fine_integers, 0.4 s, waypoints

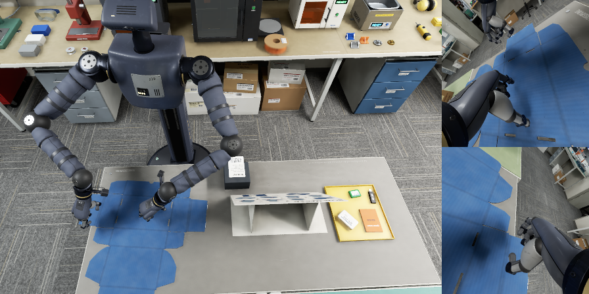R 572 -226 41, -12 3 -99, 96 -27 -12, 30, tips 16 16 107, 16 78 107, 6 44 74, -10 40 66, -22 39 60. L 532 21 26, 0 0 -100, -35 94 0, 65, tips 15 8 124, 15 -101 125, 6 -44 74, -10 -40 66, -21 -39 60. Base. Camera 934 361 1186, -56 -4 -83, -7 100 0
57156,-22581,4059,-24300,-18367,1135,2959,1617,1618,10717,1620,7789,10735,606,4365,7406,-992,3998,6578,-2166,3930,5967,53230,2091,2582,5507,-30918,-16,6475,1534,752,12408,1496,-10094,12525,614,-4352,7416,-985,-4006,6613,-2126,-3910,5974,0,0,0

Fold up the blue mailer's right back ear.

61086,-22436,3769,-24946,-17630,937,2935,1623,1596,10715,1619,7790,10800,607,4366,7417,-995,4000,6621,-2146,3931,5980,53224,2092,229,5506,-30916,-18,6410,1541,742,12411,1496,-10126,12471,614,-4334,7477,-1015,-4011,6673,-2054,-3916,5973,1,0,-1
